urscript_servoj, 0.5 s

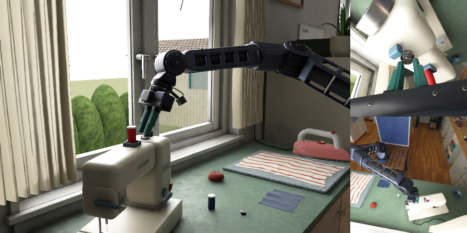R joints 1 60 76 75 -50 59 -15, 847 507 299, 7 46 -89, -99 15 0, 19. Camera 134 1222 513, 63 -76 -17, -77 -64 0
servoj([0.0202, 1.0459, 1.3201, 1.3086, -0.8780, 1.0244, -0.2569])
rq_move(212)

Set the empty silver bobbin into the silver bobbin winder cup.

servoj([0.0208, 1.0483, 1.3156, 1.3137, -0.8802, 1.0160, -0.2559])
rq_move(188)
